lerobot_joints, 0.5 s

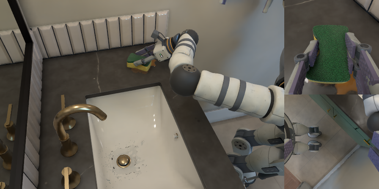R joints 170 31 87 96 -29 -84 165, 283 -13 1097, -4 43 -90, 100 -1 -5, 120. L joints 122 20 78 98 41 85 98, 601 92 831, 78 21 -59, 25 -97 -1, 44. Torso joints 359. Camera 194 767 1475, 34 -58 -74, -86 -51 0
{"right_j1.pos": 170.1, "right_j2.pos": 30.8, "right_j3.pos": 87.2, "right_j4.pos": 96.1, "right_j5.pos": -29.2, "right_j6.pos": -84.4, "right_j7.pos": 165.0, "right_grip.pos": 100, "left_j1.pos": 121.8, "left_j2.pos": 20.3, "left_j3.pos": 78.4, "left_j4.pos": 97.7, "left_j5.pos": 40.6, "left_j6.pos": 84.9, "left_j7.pos": 98.2, "left_grip.pos": 37, "t1.pos": 358.9}

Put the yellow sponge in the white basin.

{"right_j1.pos": 170.1, "right_j2.pos": 30.7, "right_j3.pos": 87.3, "right_j4.pos": 95.9, "right_j5.pos": -29.1, "right_j6.pos": -84.4, "right_j7.pos": 165.0, "right_grip.pos": 100, "left_j1.pos": 121.8, "left_j2.pos": 18.2, "left_j3.pos": 78.6, "left_j4.pos": 101.3, "left_j5.pos": 40.3, "left_j6.pos": 87.3, "left_j7.pos": 100.7, "left_grip.pos": 35, "t1.pos": 358.8}
